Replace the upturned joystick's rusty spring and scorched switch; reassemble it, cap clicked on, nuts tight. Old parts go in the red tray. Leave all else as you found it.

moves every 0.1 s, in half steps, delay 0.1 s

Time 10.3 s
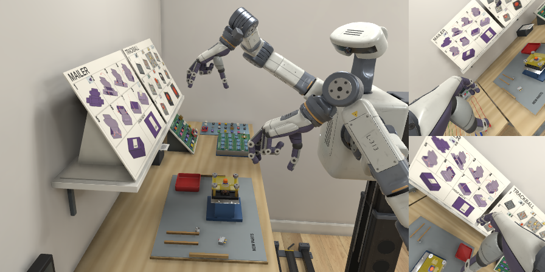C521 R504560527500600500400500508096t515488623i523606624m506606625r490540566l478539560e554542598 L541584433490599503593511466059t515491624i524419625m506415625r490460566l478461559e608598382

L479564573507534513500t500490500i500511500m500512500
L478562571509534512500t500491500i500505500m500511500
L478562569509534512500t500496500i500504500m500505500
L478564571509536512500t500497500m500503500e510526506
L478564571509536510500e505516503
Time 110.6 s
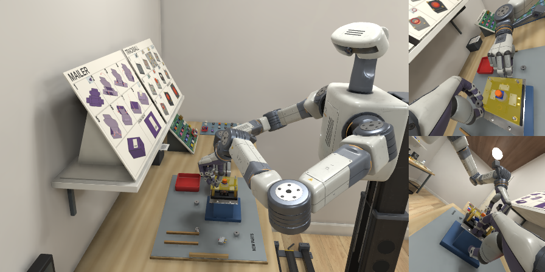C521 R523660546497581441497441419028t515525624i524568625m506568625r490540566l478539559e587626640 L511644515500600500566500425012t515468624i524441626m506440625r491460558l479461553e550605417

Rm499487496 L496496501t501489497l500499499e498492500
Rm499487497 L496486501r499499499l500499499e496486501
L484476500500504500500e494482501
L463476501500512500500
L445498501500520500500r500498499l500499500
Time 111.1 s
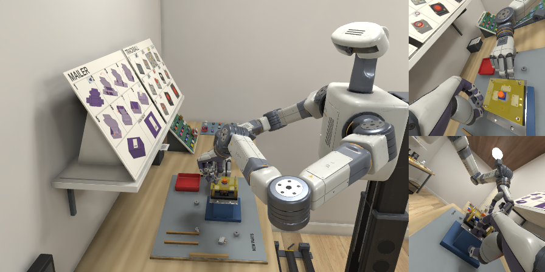C521 R523660546497581441498441419028t515525624i524568625m506568625r490540566l478539559e587626640 L510641515500600500565500424012t515468624i525441626m506440625r490459557l478459551e549603417

L434540500500522498500
Rm500487497 L436574499500522498500
L449592500500520500500
L463596501500520502500
L475594500500522502500t502488497
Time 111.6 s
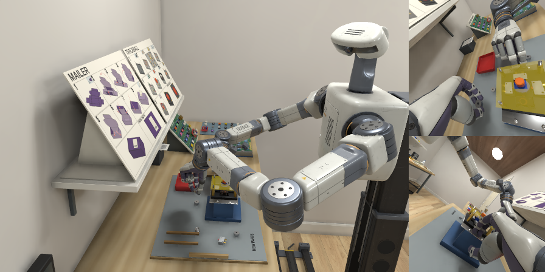C521 R523660546497581441497441419028t515525624i524568625m506568625r490540566l478539559e587626640 L495654515500600500548500412012t515468624i525441626m506440625r490457556l478458551e547607422

L484586500500522500500
L490574500500522500500e502526516
L494558499500516500500e501518512
L496542501
L498526500
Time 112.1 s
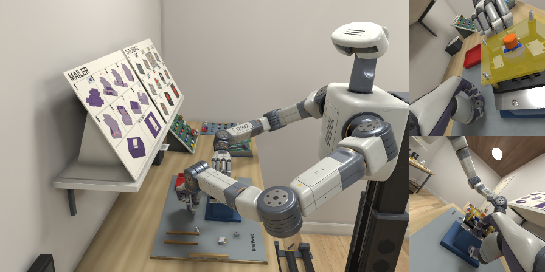C521 R523660546497581441497441419028t515525624i524568625m506568625r490540566l478539559e587626640 L493673515500600500532500405012t515467624i525441626m506440625r490457556l478458551e548615427

Rm500488497 L498514500
hold
L496502501500500500500
Lt503488496i498508497m500503499
Lt502491498i498506498m500502500
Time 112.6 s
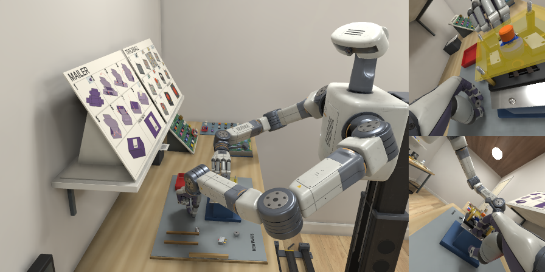C521 R523660546496581441497441419028t515525624i524568625m507569625r490540566l478539559e587626640 L493675515500600500532500405012t515467624i525441626m506440625r490457556l478458551e548617428

Rm499487497 Lt501497499i499502499m500501500
Lt499501500i500499500m500499500
Lt500503500i501497500m500497500
L496500501t500505500i500495500m500495500
Rm499487497 L496482501500498500500t500516500i500482500m500483500r500502504l501502502
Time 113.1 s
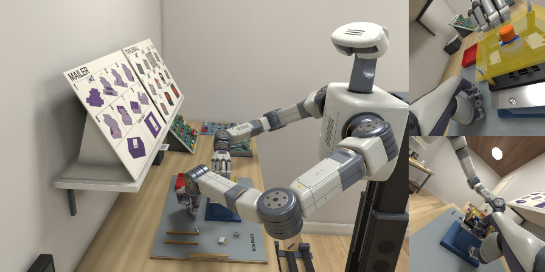C521 R523660546496581441497441419028t515525624i524568625m507569625r490540566l478539559e587626640 L493675515500600500532500405017t515470624i525438626m506438625r490457556l478458551e548617428

L498462500500494500500t500525500i499473500m500473500r500501504l500501503
L498452500500486500500t500532500i499467500m500466500r500502507l500502505
L498452500500478498500t500528498i499475499m500472500
Rm499487497 L499446502500472498500i500486498r500500503l500500502
L500444502500470500500i500494498r500500502l501500502
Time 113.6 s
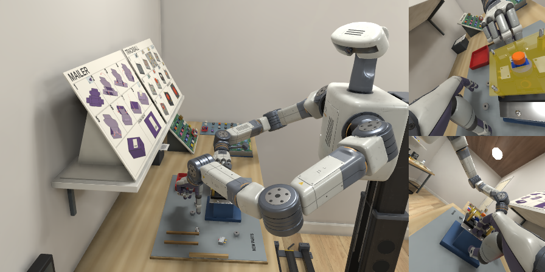C521 R523660546497581441497441419028t515525624i524568625m506569625r490540566l478539559e587626640 L493665515500600500541500409091t515505625i524400626m506400626r490460563l478460556e548613425

L503442503500472500500r500500502
L505442503500472500500l500500502e494472493
L507442504500472498500r500500501l500500502e493470496
L512444505500470498500e493474498
L516446508500470500500e492478502
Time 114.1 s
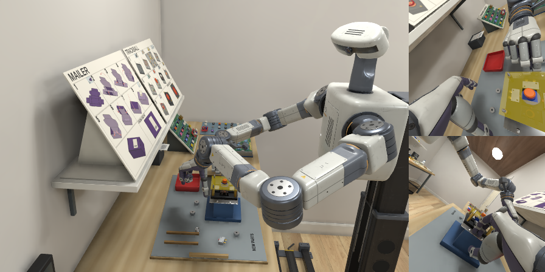C521 R523660546497581441497441419028t515525624i524568625m506569625r490540566l478539559e587626640 L495648516500600500565500424096t515512623i524394624m506394626r490460566l478460559e547606423

L521448509500472500500
L528452512500472498500
L534460514500472498500
L543472516500472500500
L550484519500472500500
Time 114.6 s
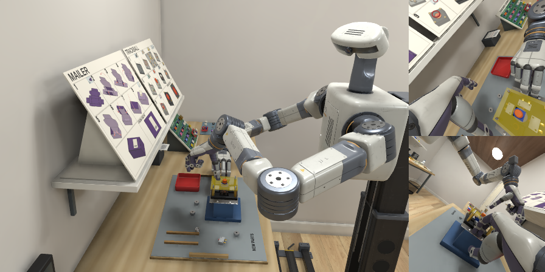C521 R523660546497581441497441419028t515525624i524568625m506569625r490540566l478539559e587626640 L503635518499600500583501444096t515512623i524394624m506394626r490460566l479460560e544601424

L550500519500472498500
L546512518500472498500
L539520517500470498500
L532522513500470498500
Rm500487497 L525526510500472498500e490512533
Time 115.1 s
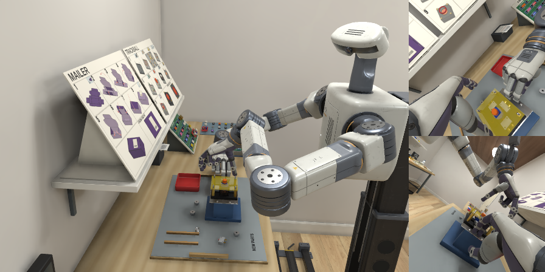C521 R523660546497581441497441419028t515525624i524568625m506569625r490540566l478539559e587626640 L516636523500600501595501468096t515512623i524394624m506394626r490460566l479460560e541603431

L521526509500472498500e491512529
L514524507500472500500
L507520504500474500500
L501514504500484498500
L498506500498494499500
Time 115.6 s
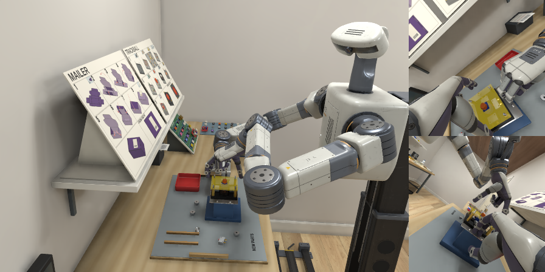C521 R523660546496581441497441419028t515525624i524568625m507569625r490540566l478539559e587626640 L521641524500600501600501492096t515512623i524394624m506394626r490460566l479460560e539607439

hold
hold
Rm499487497
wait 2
L496512501
L496520501
L496526499
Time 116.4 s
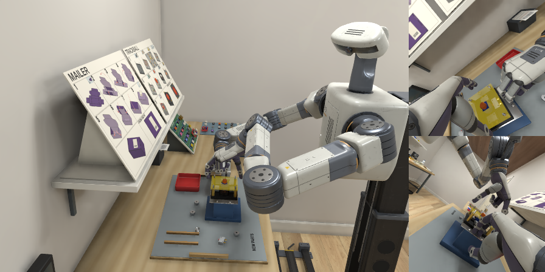C521 R523660546497581441497441419028t515525624i524568625m506569625r490540566l478539559e587626640 L521642524500600500600500493096t515512623i524394624m506394626r490460566l479460560e539607440

L496524499
L496522501
L497518503
L496514501
L496510501
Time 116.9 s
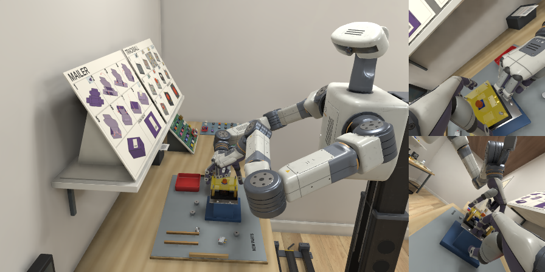C521 R523660546497581441497441419028t515525624i524568625m506569625r490540566l478539559e587626640 L521647524500600500600500493096t515512623i524394624m506394626r490460566l479460560e540610440

hold
hold
hold
Lt500494501i500504501m500503499
Lt500490502i500509502m500505500
Lt500491501i500508501m500505500
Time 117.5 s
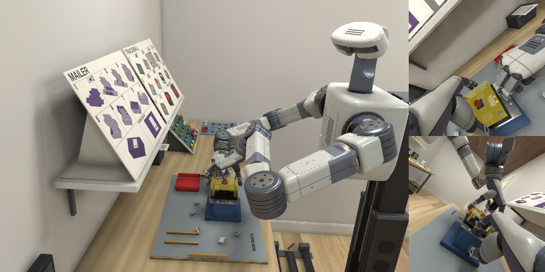C521 R523660546497581441497441419028t515525624i524568625m506569625r490540566l478539559e587626640 L521648524500600500600500493096t515509624i524397625m506396625r490460566l479460560e541611439

Lt500498500i500502500m500506500
Rm499486497 Lm500505500
Lt500494501i500504501m500501500
Lt500489502i500506501m500502500r500500498l500500498
Lt500484503i499508502m500505501r500500497
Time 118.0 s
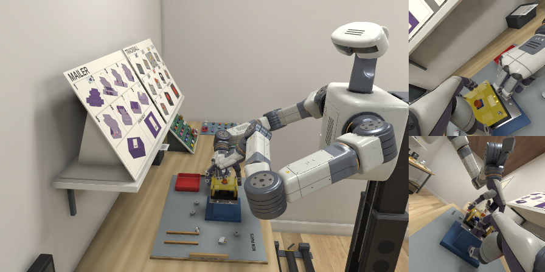C521 R523660546497581441497441419028t515525624i524568625m506569625r490540566l478539559e587626640 L521648524500600500600500493093t515507623i524400625m506399625r490460566l478460560e541611439

Lm500506501r500500497l501500497
Lt500485502r500500497
Lr500500497l501499498
Li500508501r500500497l500500498
hold
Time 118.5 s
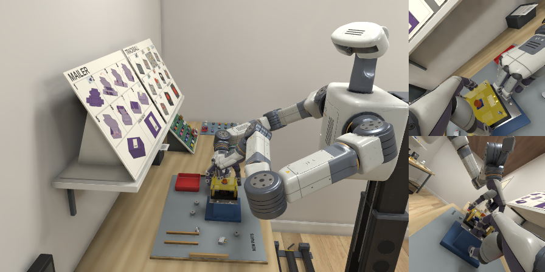C521 R523660546497581441497441419028t515525624i524568625m506568625r490540566l478539559e587626640 L521648524500600500600500493092t515506624i524400625m506400625r490460560l479460555e541611439

Lr500499497l500500498
L496498501
L496486501r500499498l500499498
L498472500
L498466500r499499498l500499498
L488462493500508500500e495470489
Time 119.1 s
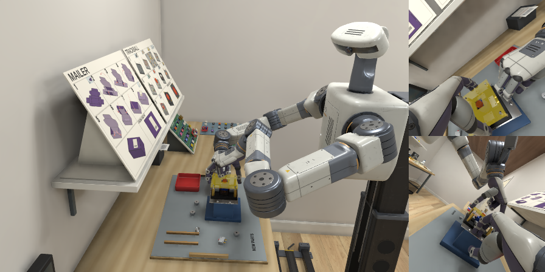C521 R523660546497581441497441419028t515525624i524568625m506568625r490540566l478539559e587626640 L521645524500600500600500493092t515506624i524400625m506399625r490459557l478459552e540610440

L466458471500526500500
Rm500487496 L442462448500540500500
Rm500486496 L427486429501544498500
L421514423501546498500
L419532423500546500500
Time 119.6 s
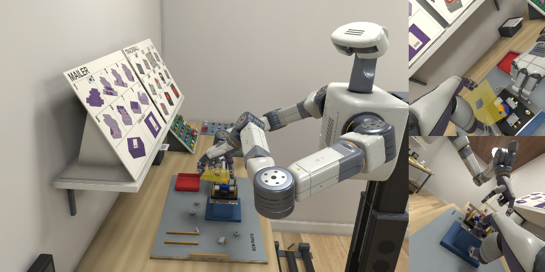C521 R523660546496581441497441419028t515525624i524568625m507568625r490540566l478539559e587626640 L512636515500600500595500469092t515506624i524400625m506399625r490458556l478459551e544602425

Rm499487497 L420542425500546502500
L423550429500546500500
L425560430500546500500
L428566433500546502500
L435574436500546502500
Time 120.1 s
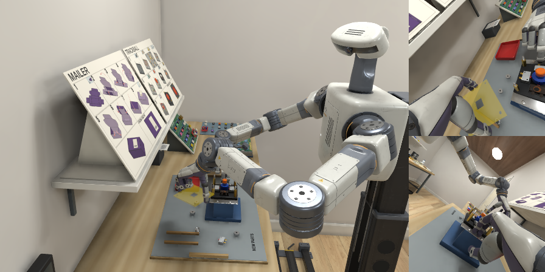C521 R523660546496581441497441419028t515525624i524568625m506568625r490540566l478539559e587626640 L492647495501600500574500433092t515506624i524400625m506399625r490458556l478459551e555603410

L443580446500546500500
Rm499487497 L455584460500548500500
L469580475500548502500
L480570486500540502500
L490554494500522500500e490520525
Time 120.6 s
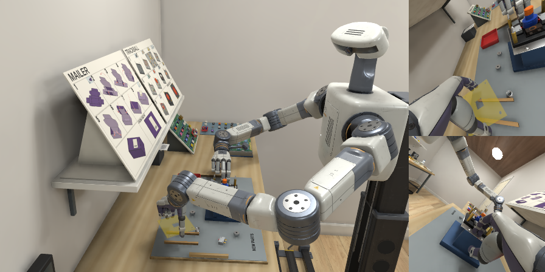C521 R523660546497581441497441419028t515525624i524568625m506568625r490540566l478539559e587626640 L480667482500600501540500408092t515506624i524400625m506399625r490458556l478459551e554611415

L496536499e495508512
L498518500
L498508500498500500500
hold
hold
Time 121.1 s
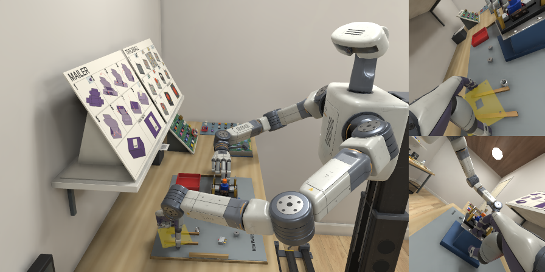C521 R523660546497581441497441419028t515525624i524568625m506568625r490540566l478539559e587626640 L479675481500600501531500405092t515506624i524400625m506399625r490458556l478459551e553614418

Lt501491501i500505501m500504500r500499500
Lt500499500i500501500m500501500r500499500
Lt500502500i500498500m500498500r500501500
L496502501t500503500i500496500m500496500r500501500
L496494501t500505499i500495499m500495500r500501501l500501501
L496484501m500496500r500501502l501502503
L496476501t500502500r500501506l501502505
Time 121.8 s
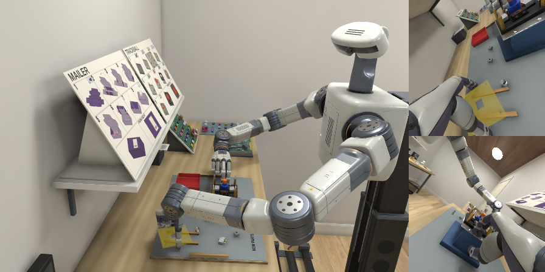C521 R523660546497581441497441419028t515525624i524568625m506568625r490540566l478539559e587626640 L479674481500600500531500405096t515511623i524395624m507395625r490459557l478459552e553613418

L496476501r500501504
L496486501
Lr500500502l500500502
hold
Lr500500502l500500502
Rm500488497 Lr500500502
Li499500500m500501500l501500501
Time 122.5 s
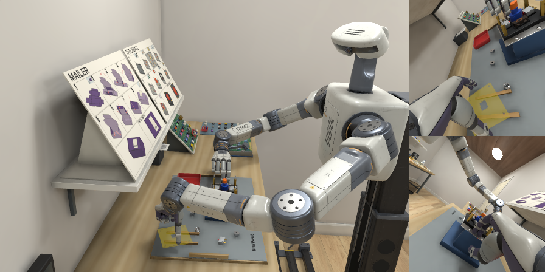C521 R523660546497581441497441419028t515525624i524568625m506569625r490540566l478539559e587626640 L479670481500600500531500405096t515512623i524394624m507394625r490460564l478461558e553611417

Li497500500m499517499
Li494500500m498544487r500500501
Li493501500m499556463r500500501l500500501
Rm499487497 Li494501500m501539456r500500501
Lm501516470r500500501
Li499500500m501504488
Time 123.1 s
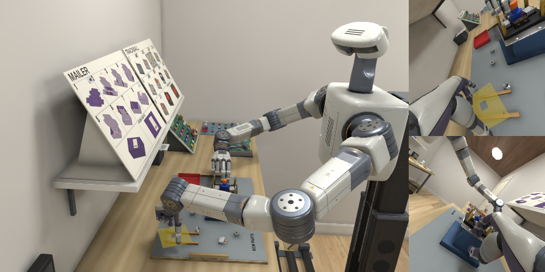C521 R523660546496581441497441419028t515525624i524568625m507569625r490540566l478539559e587626640 L479670481500600500531500405076t515512623i517394624m505449599r490460565l479461559e553611417

Lm500502493
Lm500500495
L498498500t500492502i500514502
L501490504t500488502i500517502m500500499
L504480507t500488501i500515501
